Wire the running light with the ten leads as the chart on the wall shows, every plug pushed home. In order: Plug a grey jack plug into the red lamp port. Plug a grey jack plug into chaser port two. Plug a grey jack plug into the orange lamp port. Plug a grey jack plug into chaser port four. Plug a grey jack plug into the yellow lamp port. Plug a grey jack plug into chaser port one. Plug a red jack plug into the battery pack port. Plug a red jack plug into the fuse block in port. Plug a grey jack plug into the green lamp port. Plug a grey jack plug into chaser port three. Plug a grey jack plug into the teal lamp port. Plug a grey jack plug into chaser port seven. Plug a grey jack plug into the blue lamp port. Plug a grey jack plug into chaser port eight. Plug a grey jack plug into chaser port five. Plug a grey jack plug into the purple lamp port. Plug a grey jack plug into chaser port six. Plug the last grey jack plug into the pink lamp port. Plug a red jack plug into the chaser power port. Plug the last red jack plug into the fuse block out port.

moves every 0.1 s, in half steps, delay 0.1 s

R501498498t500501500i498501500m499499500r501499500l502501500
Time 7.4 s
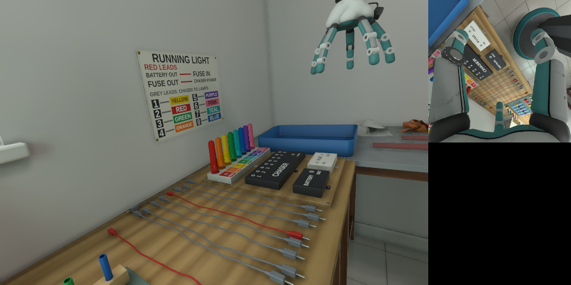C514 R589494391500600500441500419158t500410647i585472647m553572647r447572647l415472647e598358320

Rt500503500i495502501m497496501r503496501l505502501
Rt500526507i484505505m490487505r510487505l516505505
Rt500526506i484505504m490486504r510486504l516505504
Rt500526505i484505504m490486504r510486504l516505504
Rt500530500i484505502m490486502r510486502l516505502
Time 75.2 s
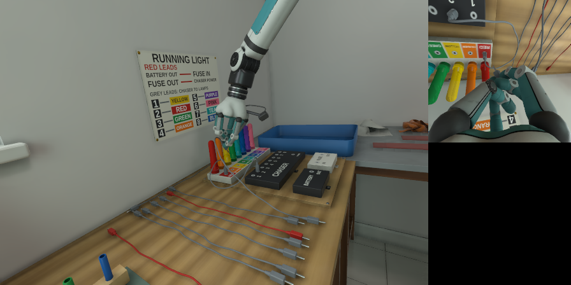C514 R503542409462592501408462496018t500529599i511499642m506491616r494490616l488498643e581419352

R521554545496548525500
R517556544499542518500
R513556539500526509500
R510550533
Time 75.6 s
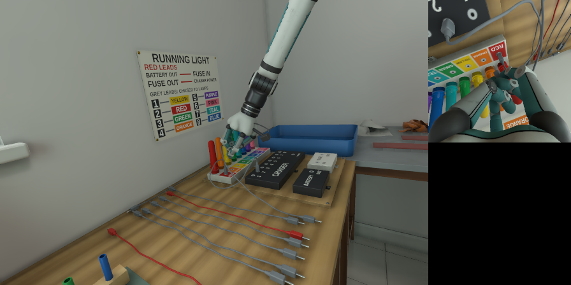C514 R507556420450585514419448528018t500529599i511499642m506491616r494490616l488498643e581425361

R505532521
R502514508
R502502501
hold
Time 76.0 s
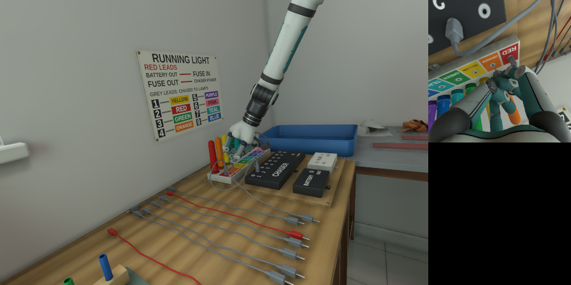C514 R507561423450585514419448528018t500529599i511499642m506491616r494490616l488498643e580428364

hold
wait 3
R502502501502498501500
R501504503504498502500
R498506504
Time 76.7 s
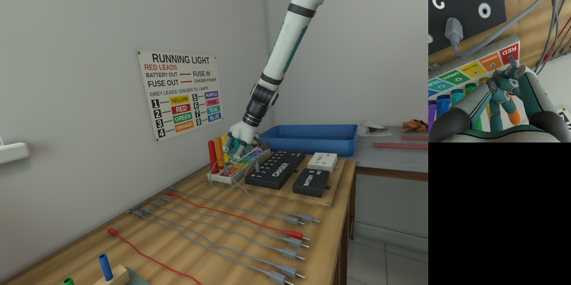C514 R507561423450585514419448527018t500529599i511499642m506491616r494490616l488498643e580428364

R496504503
R495504504
R497502505
R498502504
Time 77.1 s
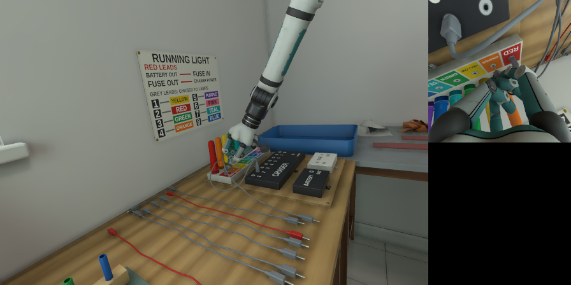C514 R506562424449585515419447526018t500529599i511499642m506491616r495490616l488498643e579430365

R499502502
R503502499500498504500
R506504497502498508500
R512504495503500511500
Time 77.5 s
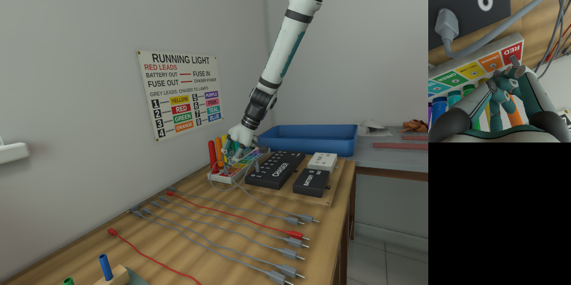C514 R506563425448584515420446526018t500529599i511499642m506491616r494490616l489498643e579431366

R512504495503500511500
R511504497503500511500
R508502498502500508500
R505502498
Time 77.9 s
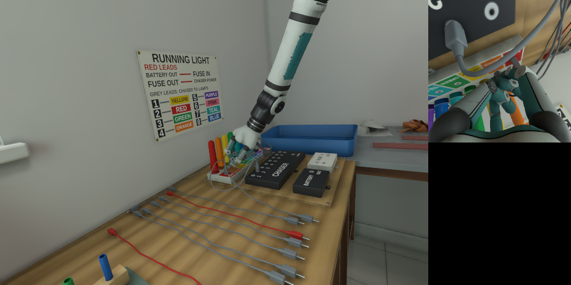C514 R507564424441579517425439524018t500529599i511500641m506491616r494490616l488499642e580431367

hold
hold
R504504497
R504508497
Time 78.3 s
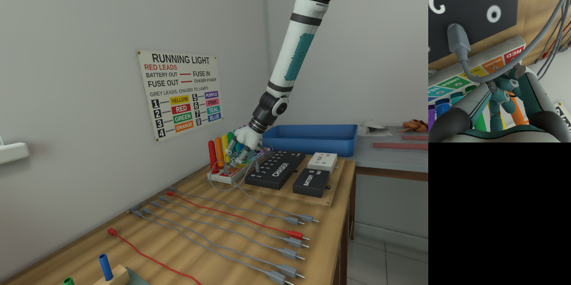C514 R508564424440578517425438524018t500529599i511500641m506491616r494490616l488499642e580431367

R503510499
R503512499
R503512499
hold
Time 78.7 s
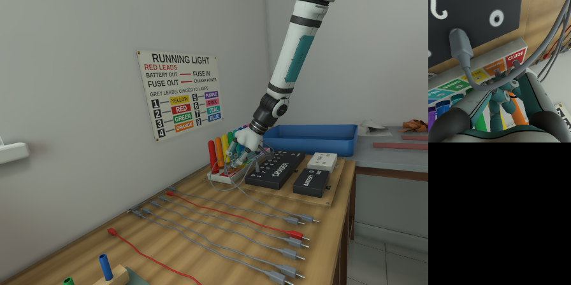C514 R508565424440578517425438524018t500529599i510501641m506491616r494490616l489500642e580432368

R503506499
R501506498
hold
hold
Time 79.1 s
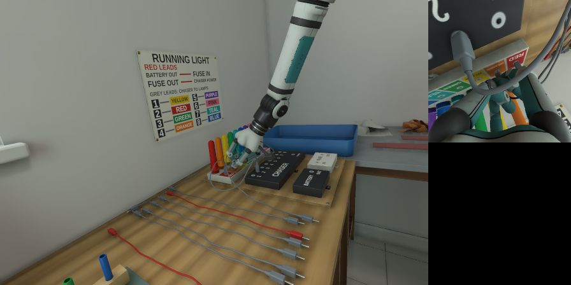C514 R508566424440578517425438524018t500529599i510502640m506491616r494490616l489501641e580432368

hold
Ri505498500l495498500
Ri506496500l494497500
Rl494496500
Ri506496500l494496500
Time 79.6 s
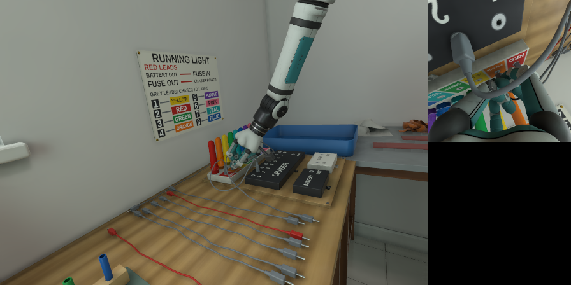C514 R508567424441579517425438524018t500529599i514500640m506491616r494490616l485500641e579432368

Ri508495504l493495503
Ri503497504l497497504
R503498499i498498502l502498502
Ri497499501l503499501
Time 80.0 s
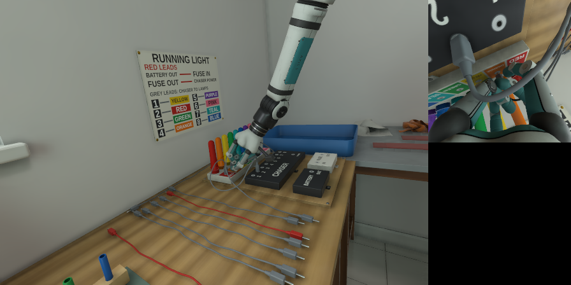C514 R508567424441579517425438524018t500529599i521495643m506491616r494490616l479495644e580432368

Ri499499502l501499502
hold
Ri501499503
Rl499500502
Rl499499502
hold
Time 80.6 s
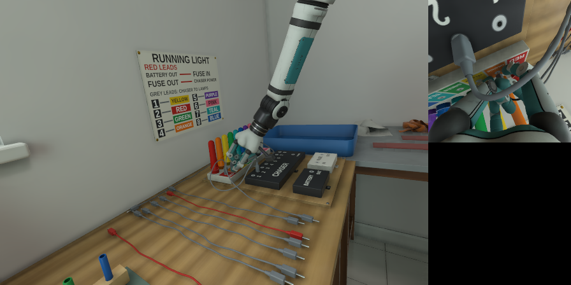C514 R508566424441579517425438524018t500529599i519494646m506491616r494490616l481494646e580432368

R498496499498502495500i501500500l499498502
R496488500496502486500l498497502
R494480499495502484500
R495478502496504482500l499499499
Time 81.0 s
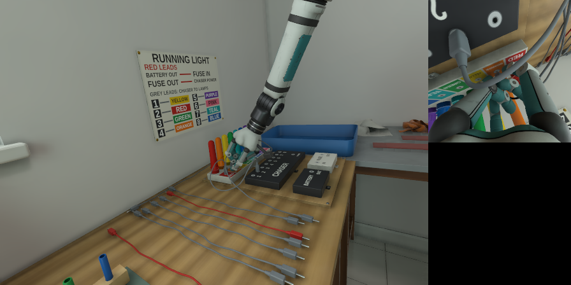C514 R508565424446583516422444526018t500529599i520494647m506491616r494490616l480493648e579431367

R496484500496504486500l500501498
hold
R501496498499500497500l501501499
R503498499
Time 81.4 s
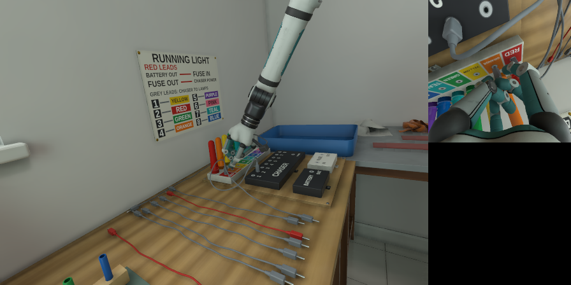C514 R507563424453587515418450529018t500529599i520494647m506491616r494490616l480493646e578430364

hold
hold
hold
R500494500499500497500
R500490500498500495500
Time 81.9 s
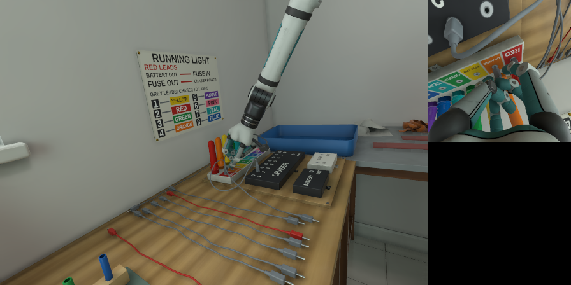C514 R507563424453587515418451529018t500529599i520494647m506491616r494490616l481493646e578430364

R498488499498502492500
R499488502499502490500
R501490503499502493500
R502494501500502496500
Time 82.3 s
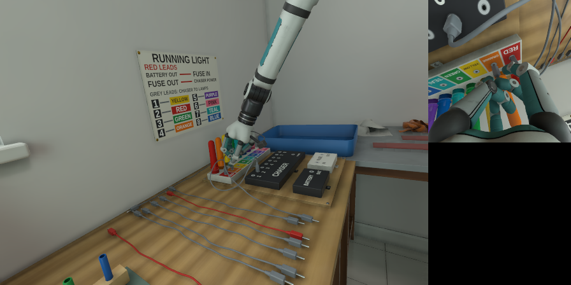C514 R506561424458590514415456530018t500529599i520494647m506491616r494490616l481493646e578429363

hold
hold
hold
hold
hold
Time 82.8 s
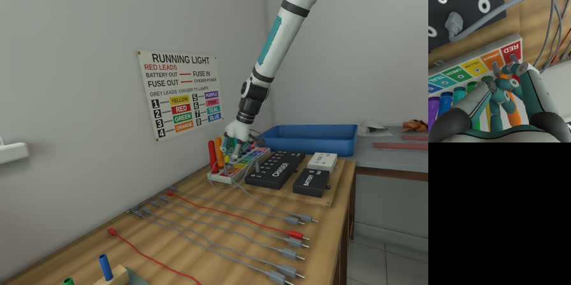C514 R506560424460591515415457530018t500529599i520494647m506491616r494490616l481493646e578429363

R501498498
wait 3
Ri493502500l506503500
hold
Ri493502499l507503499
Ri491503497l509503497
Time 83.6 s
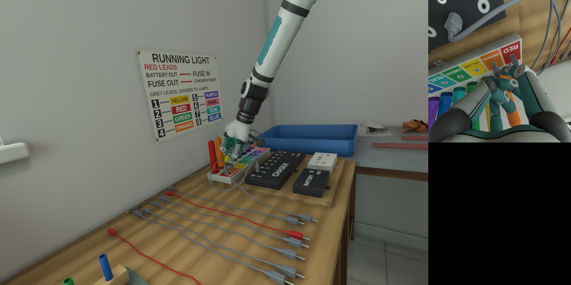C514 R506560424460591515415457530018t500529599i515495647m506491616r494490616l485495647e577429363

Ri490503496l509503497
Ri490503496l509503496
Ri490503495l510502496
Ri489502494l511502495
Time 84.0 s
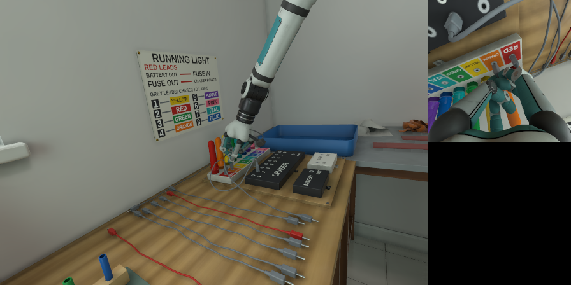C514 R506560424460591515415457530018t500529599i509498645m506491616r494490616l491498645e577429363

Ri487502493
Ri486501491
hold
Ri485500491
